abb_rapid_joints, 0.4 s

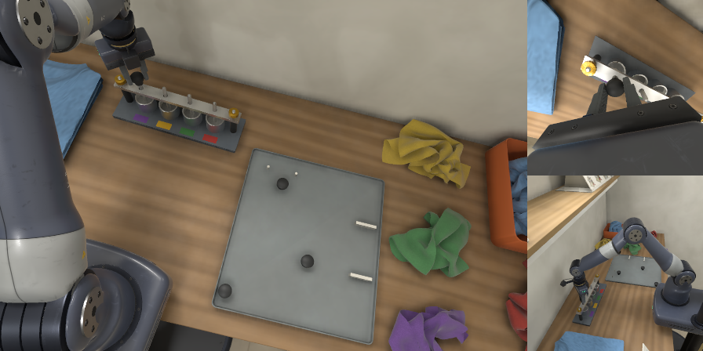R joints -17 52 69 0 59 -29, 579 162 138, 0 0 -100, 71 -70 -1, 30. Torso joints 581. Base. Camera 140 -228 812, 39 1 -92, 28 -95 11
MoveAbsJ [-17.2,52.4,68.6,0.4,59.0,-28.6], vmax, fine, tool0;
g_MoveTo 30.3;
Set_torso [580.6];
Set_base [0.0,0.0,0.0];

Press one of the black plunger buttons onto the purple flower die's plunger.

MoveAbsJ [-17.2,53.2,68.9,0.4,58.0,-28.6], vmax, fine, tool0;
g_MoveTo 20.4;
Set_base [0.1,0.1,0.0];
